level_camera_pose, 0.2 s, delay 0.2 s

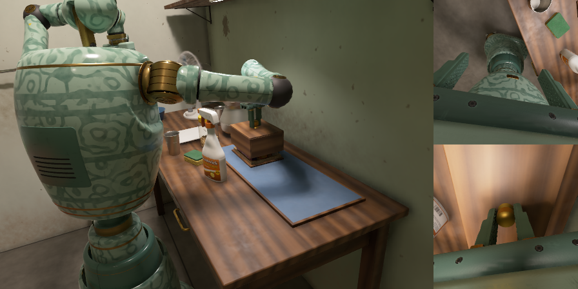R 120 407 1146, -1 100 0, 81 1 59, 25. L -375 171 1169, 0 100 0, 95 0 -31, 110. Base. Camera 560, -4 39 92, 100 9 0
R530602537499600500581501559025 L406543542500600500595500469110 B500500500

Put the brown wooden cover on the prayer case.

R530606536499600500581501559018
